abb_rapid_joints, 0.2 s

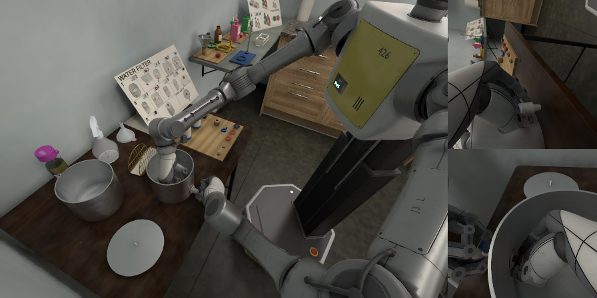R joints 52 10 -48 57 78 -71 -2, 613 65 42, -60 10 -80, 53 80 -29, 13, tips 15 29 135, 16 69 136, 7 48 68, -11 46 60. L joints 53 53 -101 97 3 10 -8, 560 96 45, 58 -37 -73, 53 85 0, 15, tips 16 -35 135, 25 -67 135, 7 -65 135, -11 -47 60. Torso joints 785. Base. Camera 572 485 710, -13 -67 -73, -99 10 9
T_ROB_R: MoveAbsJ [52.2,9.8,-48.4,57.2,77.7,-70.5,-2.0], vmax, fine, tool0;
T_ROB_R: g_MoveTo 13.3;
T_ROB_R: Set_thumb [15.0,29.2,134.5];
T_ROB_R: Set_index [16.5,69.0,135.7];
T_ROB_R: Set_middle [7.5,48.3,68.1];
T_ROB_R: Set_ring [-11.1,46.4,60.1];
T_ROB_L: MoveAbsJ [53.2,53.0,-100.5,97.0,3.4,10.4,-7.6], vmax, fine, tool0;
T_ROB_L: g_MoveTo 14.6;
T_ROB_L: Set_thumb [16.0,-35.2,134.7];
T_ROB_L: Set_index [25.3,-66.9,135.0];
T_ROB_L: Set_middle [7.2,-65.0,134.7];
T_ROB_L: Set_ring [-10.9,-46.8,60.4];
Set_torso [784.6];
Set_base [0.0,0.0,0.0];

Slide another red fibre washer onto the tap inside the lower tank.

T_ROB_R: g_MoveTo 11.6;
T_ROB_R: Set_thumb [15.0,29.2,133.5];
T_ROB_R: Set_index [16.5,70.0,135.7];
T_ROB_R: Set_middle [7.4,47.8,68.4];
T_ROB_R: Set_ring [-11.0,46.2,60.3];
T_ROB_L: g_MoveTo 0.3;
T_ROB_L: Set_thumb [16.0,-55.0,128.3];
T_ROB_L: Set_index [23.2,-53.7,130.0];
T_ROB_L: Set_middle [6.4,-58.8,132.7];
